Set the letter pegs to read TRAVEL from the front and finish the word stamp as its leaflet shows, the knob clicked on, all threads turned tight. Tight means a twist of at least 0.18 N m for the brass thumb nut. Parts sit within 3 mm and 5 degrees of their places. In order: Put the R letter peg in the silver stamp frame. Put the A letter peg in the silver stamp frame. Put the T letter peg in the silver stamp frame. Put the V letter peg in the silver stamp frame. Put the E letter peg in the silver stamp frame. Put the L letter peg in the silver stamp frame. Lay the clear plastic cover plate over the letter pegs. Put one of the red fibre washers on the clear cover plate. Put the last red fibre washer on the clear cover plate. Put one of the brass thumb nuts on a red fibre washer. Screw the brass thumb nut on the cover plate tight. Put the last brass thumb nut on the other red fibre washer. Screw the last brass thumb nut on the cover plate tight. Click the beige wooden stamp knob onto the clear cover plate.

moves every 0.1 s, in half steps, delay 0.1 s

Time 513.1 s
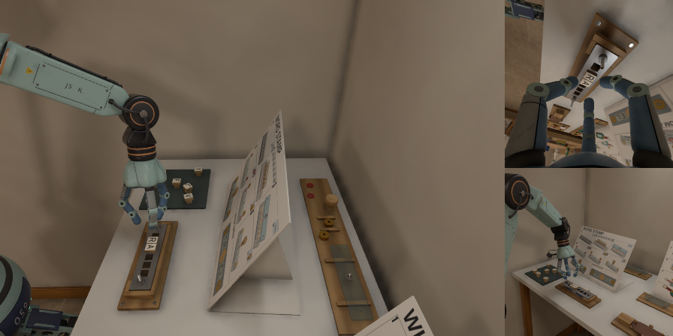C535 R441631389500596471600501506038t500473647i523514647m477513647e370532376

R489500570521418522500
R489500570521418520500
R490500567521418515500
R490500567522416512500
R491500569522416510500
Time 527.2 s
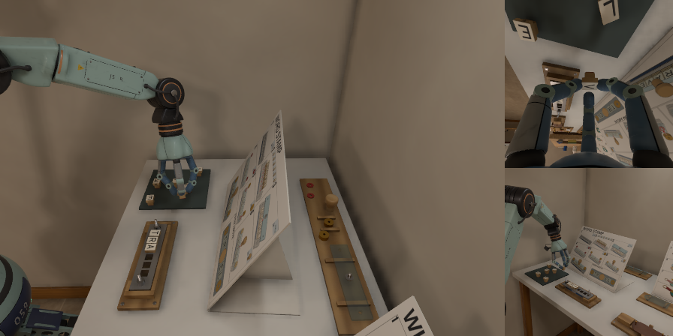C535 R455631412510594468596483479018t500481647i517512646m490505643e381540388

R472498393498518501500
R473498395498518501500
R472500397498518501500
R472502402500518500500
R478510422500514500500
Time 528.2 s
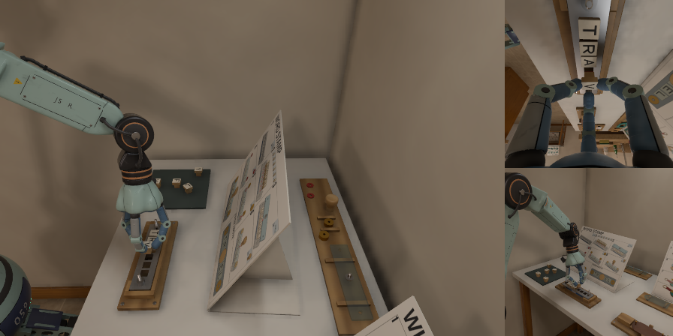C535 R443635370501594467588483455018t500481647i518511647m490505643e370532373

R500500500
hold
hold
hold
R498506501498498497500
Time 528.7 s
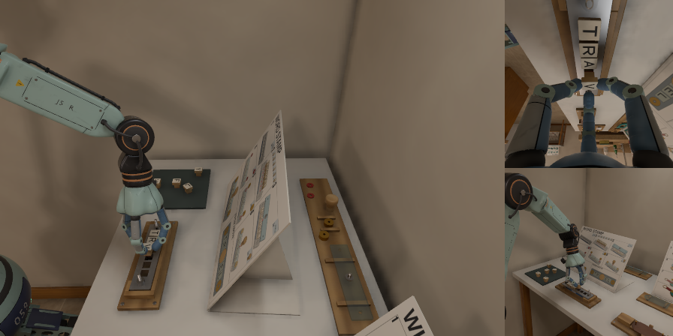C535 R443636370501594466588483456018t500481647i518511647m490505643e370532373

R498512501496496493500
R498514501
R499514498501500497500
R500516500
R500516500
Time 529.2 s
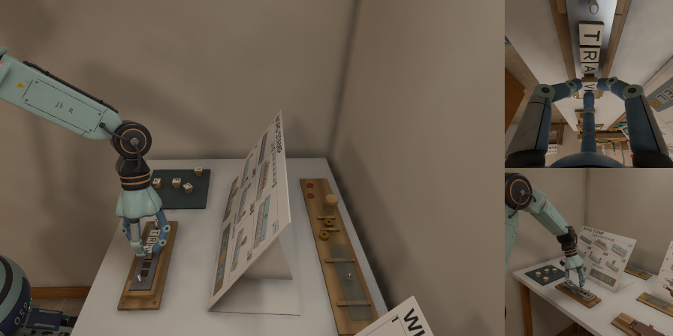C535 R443639370505594465588479457018t500481647i518511647m490505643e370532373

R500510500
hold
hold
Rt500505498i496494498
Rt500502499i499498499
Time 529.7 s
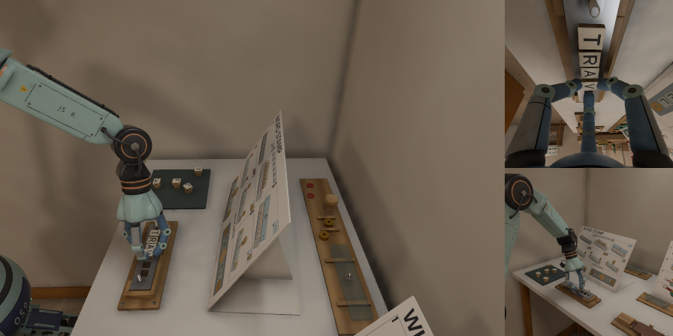C535 R443641370505594465588479457018t500481647i518511647m490505643e371532374

Rt500499500i501500500m499501500
Rt500497500i503501500m497502500
Rt500495500i504502500m495503501
Rt500493500i506503500m490505502
Rt500495500i503501500m490506503
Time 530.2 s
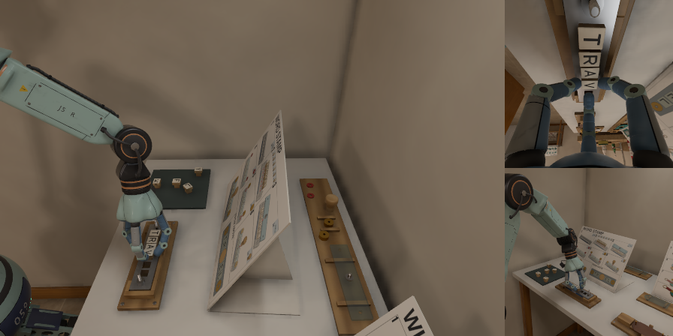C535 R443641370505594465588479457024t500478647i521513647m488507643e371532374

Rm492505502
R500498500
R500490500m497502501
R499476503500502500500
R496460517503514501500
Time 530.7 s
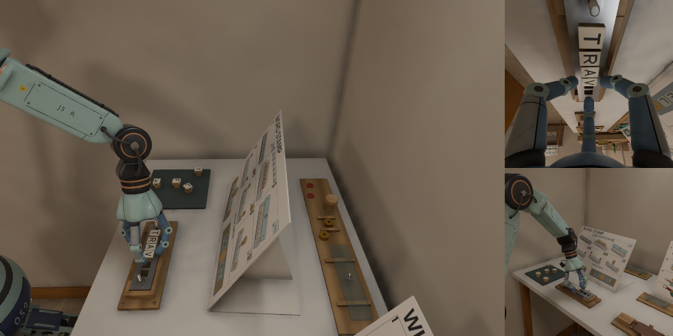C535 R443640370505594465588479457038t500473647i524514647m478513646e370532373

R493452535506528501500
R487466562508550502500
R481486584511570503500
R479498593509580506500
R478502594505580509500
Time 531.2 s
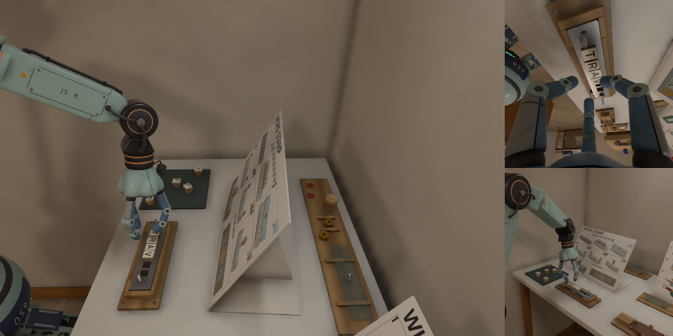C535 R439631382493596471567483428039t500473647i524514647m477514647e370532375

R477502596502582511500
R477502596498582513500
R476502595493580516500
R478504594490578518500
R480512583490568518500
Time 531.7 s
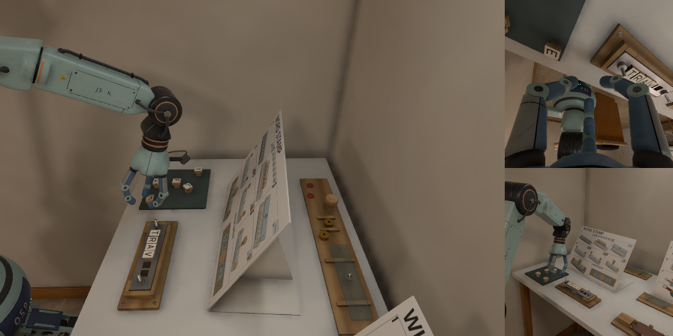C535 R432631408467593486502485401039t500473647i524514647m477514647e380539383

R484520566491554515500
R491524539495532510500
R495524515499514506500
R499516503
R500506500
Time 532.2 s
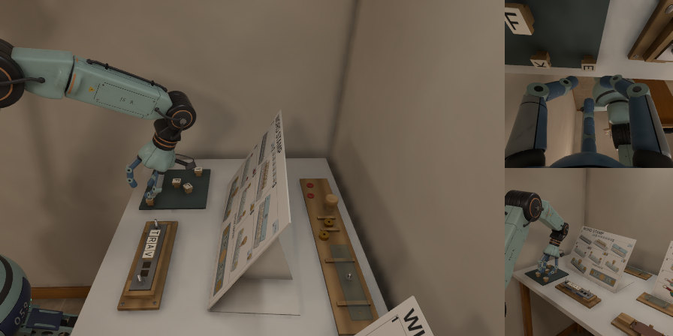C535 R428636423453588495464476410039t500473647i524514647m477514647e388545388

hold
hold
R502508499
R502516499
R503524501
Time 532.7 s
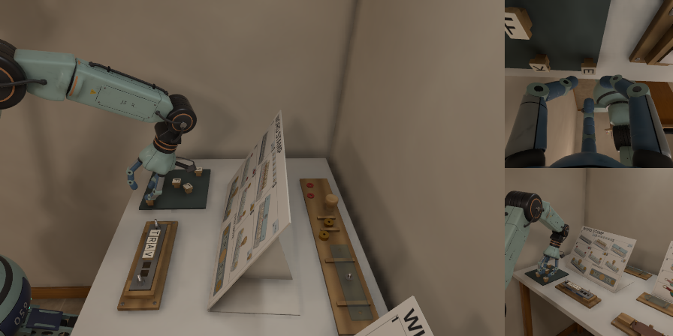C535 R428637423453588496464477410039t500473647i524514647m477514647e388545388

R500528500
R500526500
R500518500
R500510500
hold
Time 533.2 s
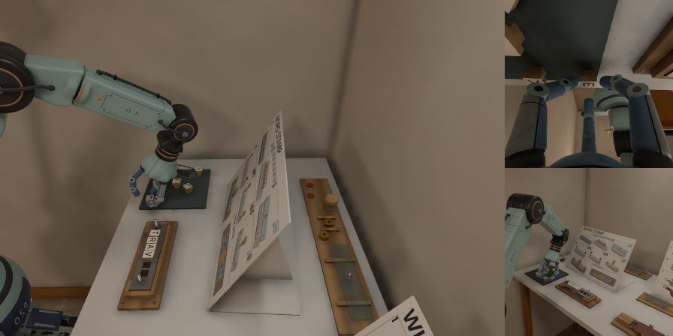C535 R429643423453588496464477410039t500473647i524514647m477514647e390547389

hold
Rt500507500i494497500m505497500
Rt500504499i498499499m502499499
Rt500505498i493496497m506496497
Rt500505500i495497500m504497500
Rt500503501i497498501m502499501
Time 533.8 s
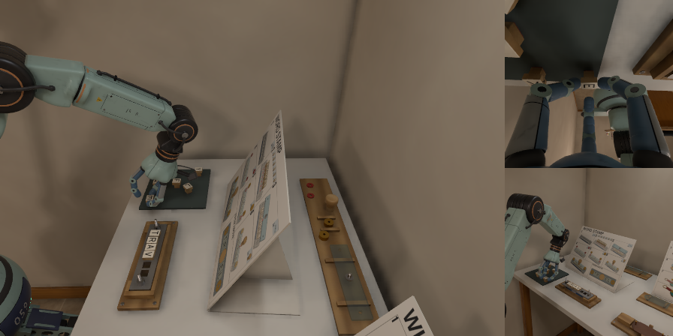C535 R429644423453588496464477410030t500478646i520512646m480512646e390548389

Rt500498501i503501501m501499502
Rm503498501
Rm504498500
Rt500506498i494496498m503498498
Rt500509497i490494496m505497496
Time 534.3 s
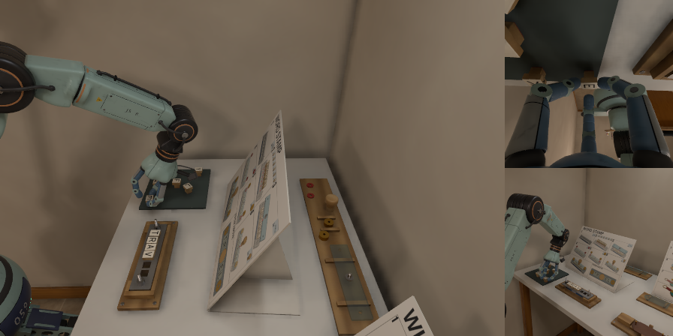C535 R429644423453588496464477410028t500477647i521512647m484509647e390548389

Rt500505500i496498500m501499500
Rt500501499i499498499m502499500
Rt500504498i496494498m505498499
Ri495494497
Rt500505498m505497498
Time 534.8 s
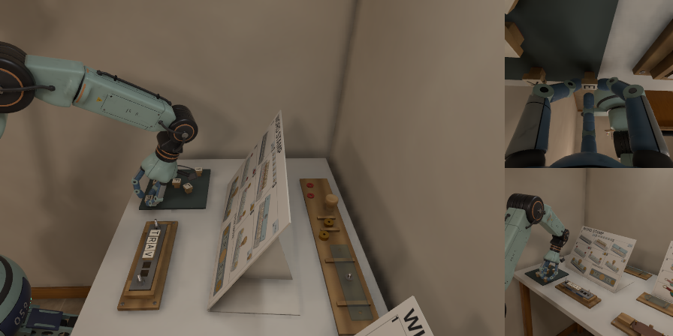C535 R429644423453588496464477410021t500480646i518512646m488507645e390548389

Ri495494497
hold
hold
R500486500
R501470497
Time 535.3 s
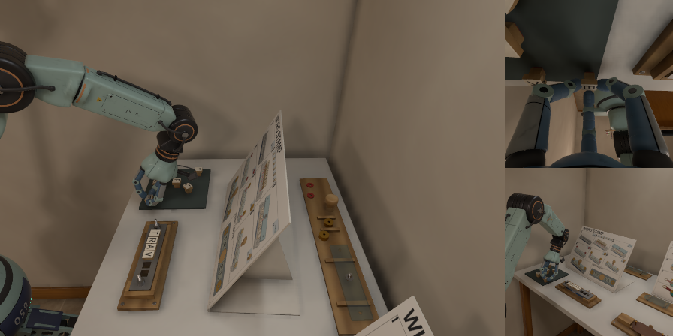C535 R429644423453588496464477410016t500480646i517511646m493504643e390548389

R503448489501492497500
R507436472503480493500
R513450441505456490500
R520474410508432486500
R525490395506420487500i496493497
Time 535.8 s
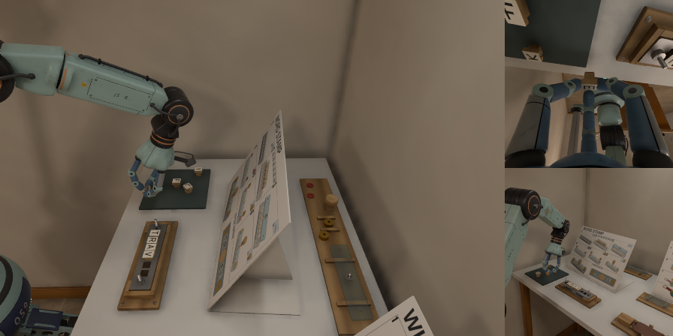C535 R430631416459591491479481404016t500480646i517511646m493504643e385542386

R524494391501416490500
R525498388496414493500
R525498388492414495500
R523500389488414500500
R522502395485418502500
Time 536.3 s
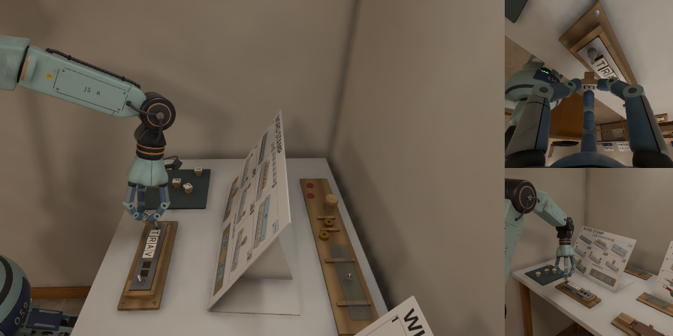C535 R438630386482593469550481416016t500480646i517511646m493504643e375535378

R521510412484432505500
R516518434484448505500
R509526461490470504500
R502528485496488500500
R501520494497496499500
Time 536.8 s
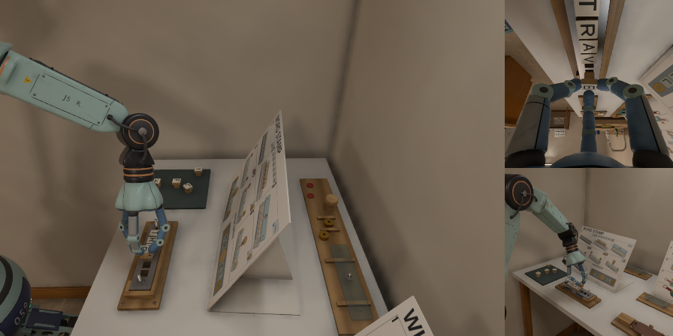C535 R443633365500588453587477456016t500480646i517511646m493504643e371533374

R500508500
hold
hold
R500506500497500502500i497493498
R501512502493500504500
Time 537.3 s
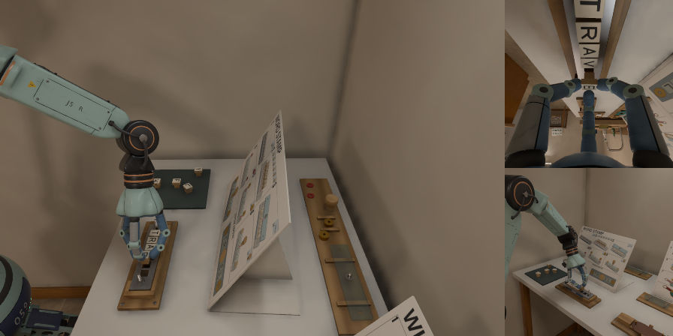C535 R443636364501588452588476458016t500480646i517511646m493504643e372533375

R501516502
R499516503
R498516501
R500516500
hold
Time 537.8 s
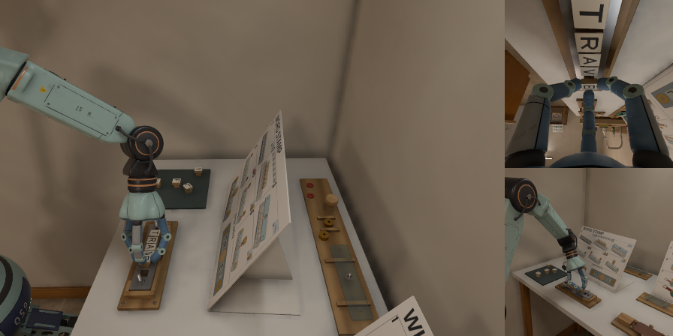C535 R443639365500586450588476459017t500480646i518510646m493504643e375535376

R500502500
hold
hold
Rt500504499i496495498
Rt500501499i499498499
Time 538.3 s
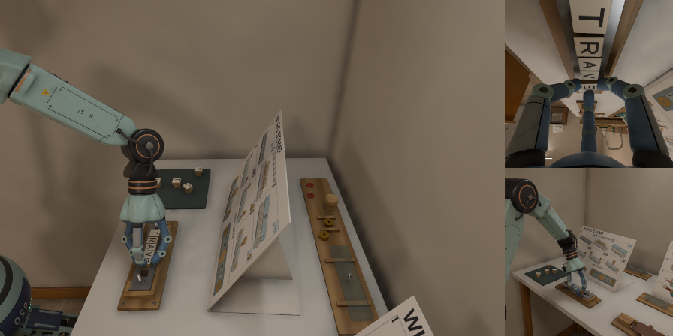C535 R443641365500586450588476459017t500480646i518510646m493504643e376535376

Rt500499500i501501500m499501500
Rt500497500i503502500m497502500
Rt500495500i504502500m495503500
Rt500493500i506503500m487507502
Rt500497500i503501500m487507503
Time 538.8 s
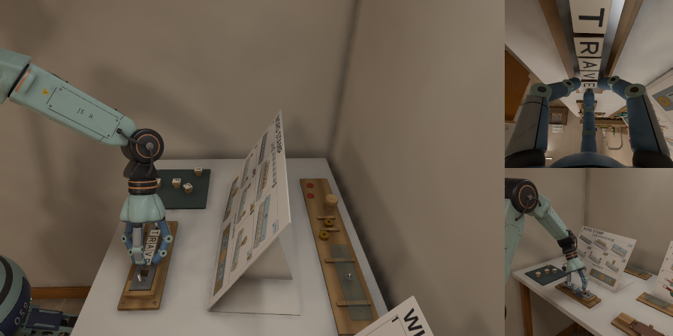C535 R443641365500586450588476459023t500477646i521512646m491505643e376535376

Rm489506503
R500498500
R500488500m497502501
R500476504
R504464521503496501500
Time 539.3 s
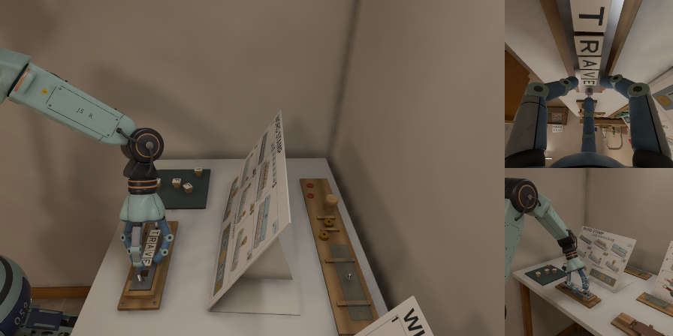C535 R443639365500586450588476459037t500473646i524514646m478513646e375535376

R508460544504488502500
R514470572507480503500t500503499i496498498m505498498
R517488593509476504500t500502500i498499500m501500500
R519496603509474504500t500502499i497498499m504498499
R519500603509472504500t500504499i495497499m505497498
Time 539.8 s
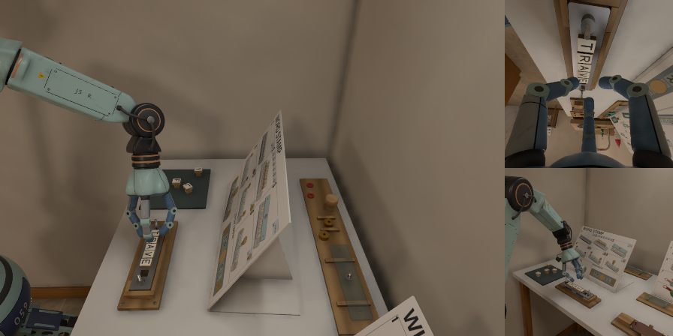C535 R446632380504589454593480470033t500475646i522512645m480512646e373534378

R519502603511472503500t500500501i499500500m500499500
R519500603510472501500t500503500i496498499m503498499
R521500602508472502500t500498501i503502502m496502502
R519500603508472502500
R519502603509472499500
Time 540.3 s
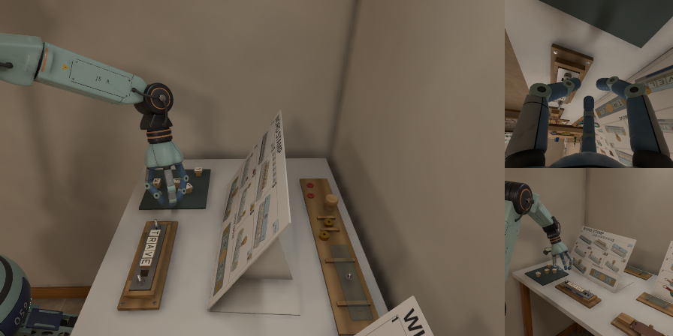C535 R451632408513592463598484494027t500478646i519511645m482510645e378538387

R518502602508472498500
R516510587506474499500t500499500
R514516569504480500500
R509522541503488498500
R503524517
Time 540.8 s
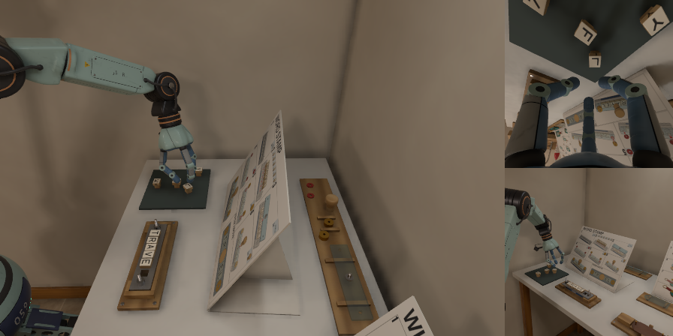C535 R456633433520594472597484516034t500475646i522513647m479512647e382544397

R499516503
hold
hold
hold
R499508498
R499516498
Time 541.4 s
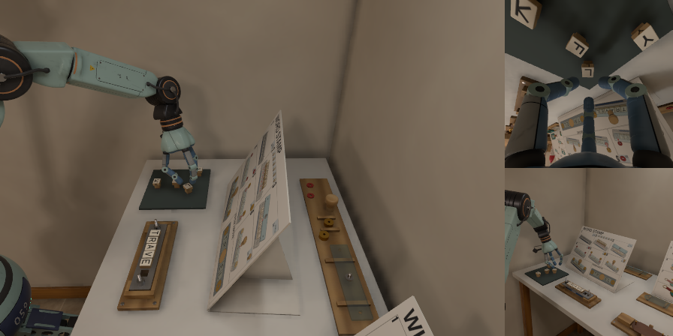C535 R456637435522594473597482518034t500475646i522513647m479512647e383545398

R499524498
R499526498
R500524500
R500518500
R500510500
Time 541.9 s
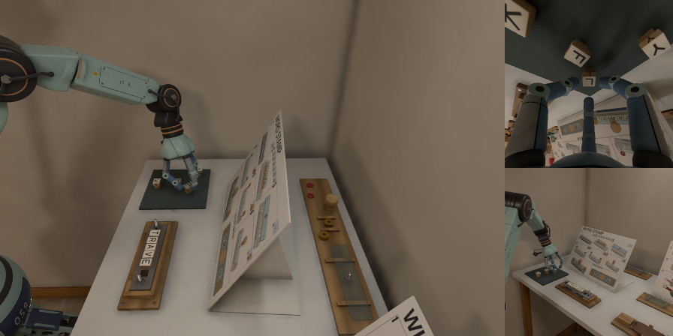C535 R456642435522594473597483518034t500475646i522513647m479512647e384547399

hold
hold
Rt500511500i490494500m509495500
Rt500503499i495497498m504498498
Rt500503500i496498499m504498500
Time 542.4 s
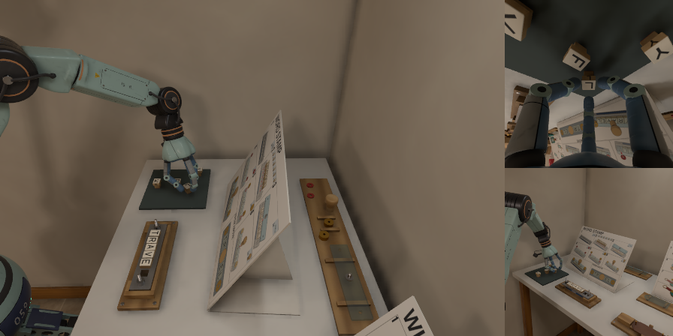C535 R456644435522594473597482518026t500480647i518511647m482510647e385547399

Rm504498500
Rt500499501i501500501m502499501
Rt500499500m504498500
Rt500504499i496498499m503498499
Rt500507497i492495496m506496496
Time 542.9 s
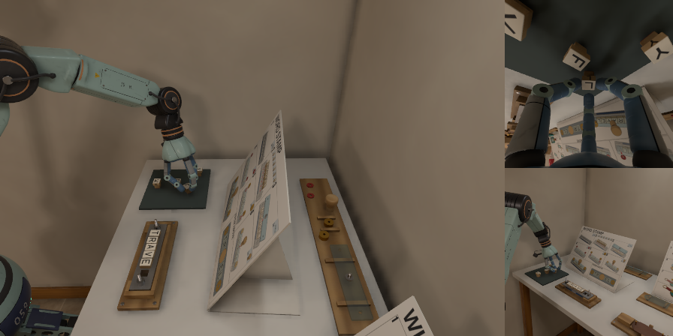C535 R456644435522594473597482518022t500479647i518510647m486508647e385547399

Rt500504500i495497500m501499500
Rt500501500i498497499m502499500
Rt500504498i495494497m504498499
hold
Rt500507498i494494497m505497498
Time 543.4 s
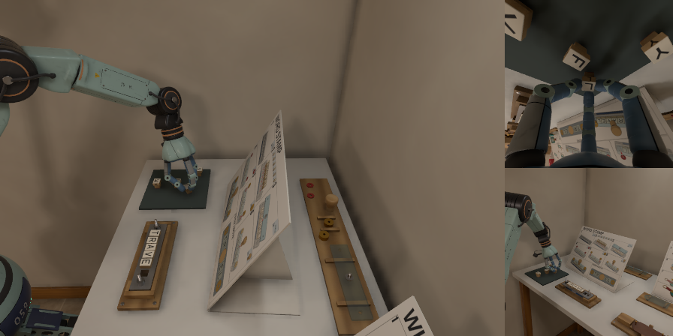C535 R456644435522594473597482518015t500481646i514509646m491505645e385547399

R500494500501502502500
R500484500t500506498m502499499
R501478497503516501500i494493497
R501476497507538500500
R501484494511558503500
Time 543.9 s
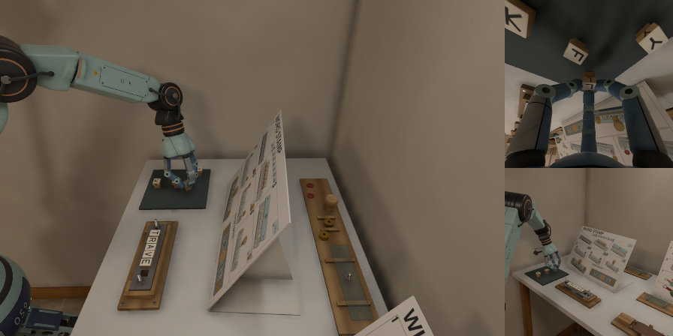C535 R456640435519595473598483508013t500482647i514510647m493504644e384547398

R500494493512572504500
R500498493508578505500i495492496m500500501
R500500493505580504500
R500502493500580504500
R500500493499580506500
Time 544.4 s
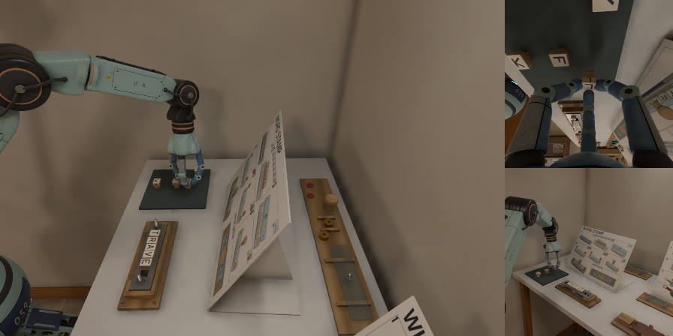C535 R455639433498597475581487443013t500481647i514509647m493504644e390551399

R500500493494580506500
R499502491490578506500
R500508493489566505500i495491496m499501500
R501516494490550504500
R498520497495532503500
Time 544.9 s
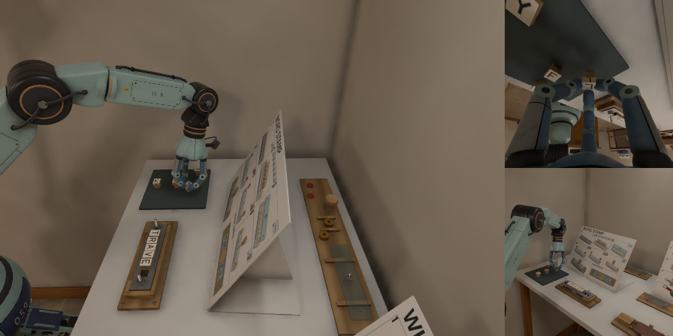C535 R455640431477595478528484405013t500481647i515509647m493504644e397559400

R499522498497514502500
R500518500498504501500
R500510500i494494496m503499498
hold
Ri494493497m501499500
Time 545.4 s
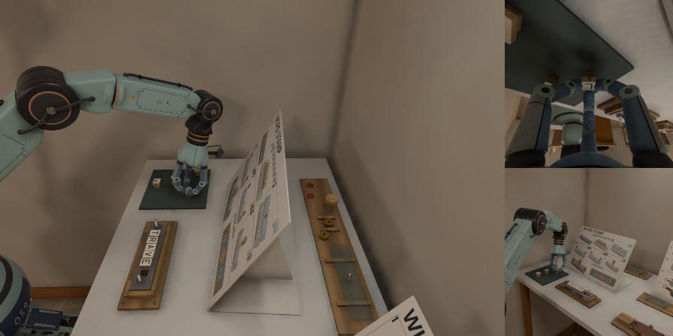C535 R454644431473594478518482403014t500481647i515509646m493504644e400562401

R500500500
Rt500503499i497496499
Rt500499500i500500499
Rt500498500i502501499m498501499
Rt500496500i504502500m496503500
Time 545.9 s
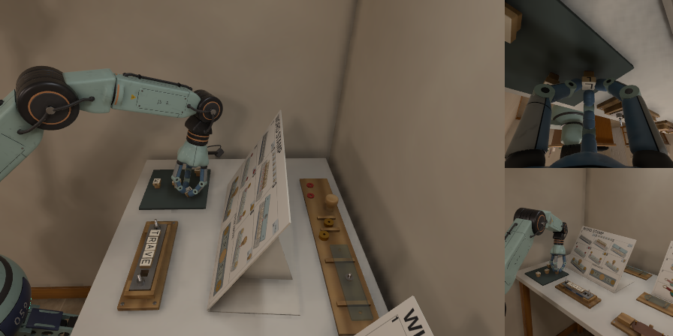C535 R454644431473594478518483403015t500480647i516510647m494504644e400562401

Rt500493500i506503500m488507501
Rm488507502
Rt500498500m490506502
Rt500501500m494503502
R500494500
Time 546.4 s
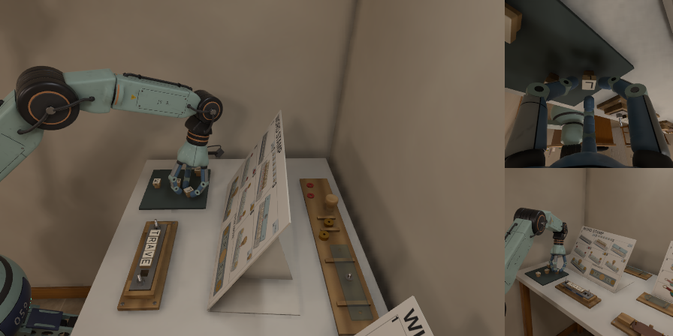C535 R454644431473594478518483403033t500474647i521513647m481511645e400562401

R500484500m498501501
R500474500501490497500
R501468502501474494500
R501470502502456492500t500498500i502501500m497501500
R500482500501436490500
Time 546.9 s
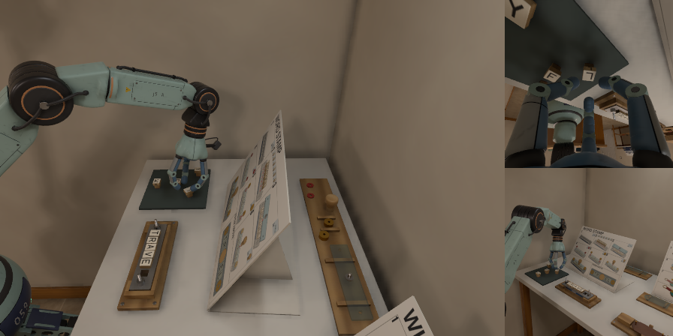C535 R455638431479595476530483406034t500475647i522513647m479512647e398559400

R498490501496426490500m498501500
R499492503492422491500
R501494502487422494500
R501496502483424496500
R501498502479426496500
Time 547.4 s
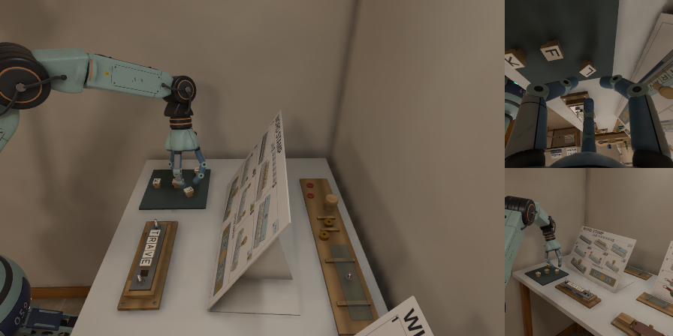C535 R455636431507593464582474448038t500473647i524514647m477513647e389551400

R500500500476428499500
R498502501472432501500
R499500503472440501500
R500502500477456500500
R500506500484472501500
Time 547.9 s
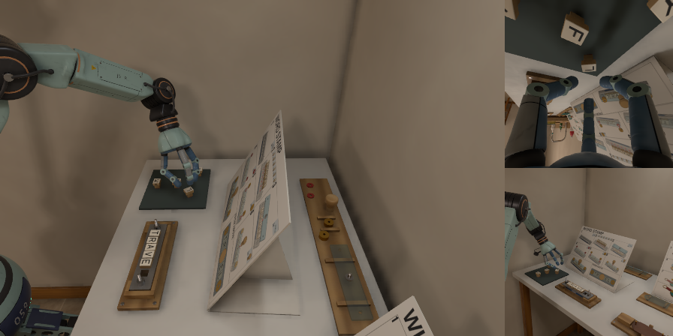C535 R456635431532583455595469512038t500473647i524514647m477513647e383547401

R500506500491486501500
hold
R500500500500498500500
hold
hold
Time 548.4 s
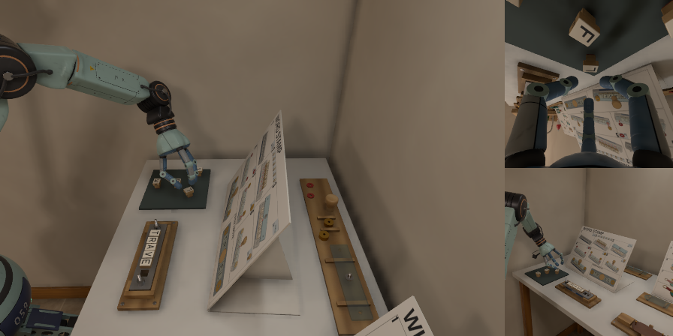C535 R456636431537581454593471523038t500473647i524514647m477513647e382546402

R501508502500506500500
R502516503500510500500
R502524503500510500500
R501528502500508500500
R500526500
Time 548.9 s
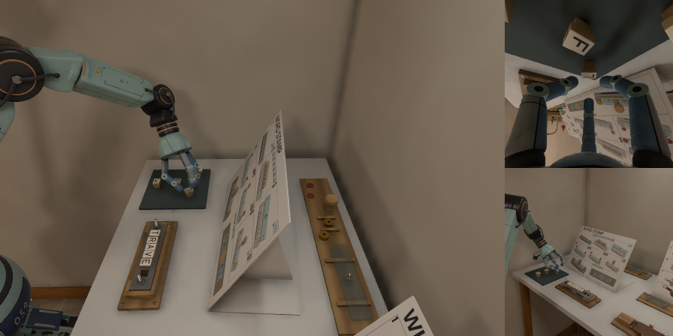C535 R457640431534581452594471517038t500473647i524514647m477513647e383549404

R500518500
R500510500
hold
hold
Rt500507500i495497500m505497500
Rt500503499i498499499m502499499
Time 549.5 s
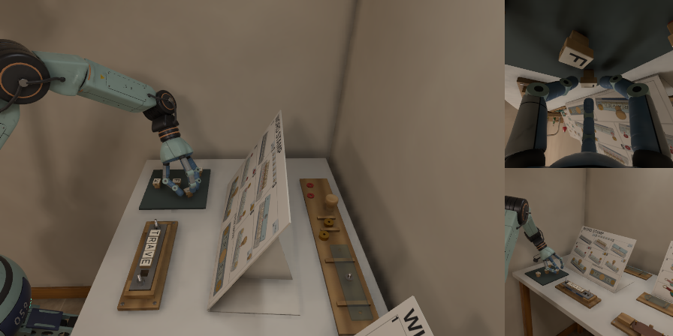C535 R457643431533581452594471516038t500473647i524514647m477513647e385550405

Rt500505498i493496498m506497498
Rt500505500i496497500m504498500
Rt500503501i497498501m503499501
Rt500497501i502501501m502499501
Rm504498501
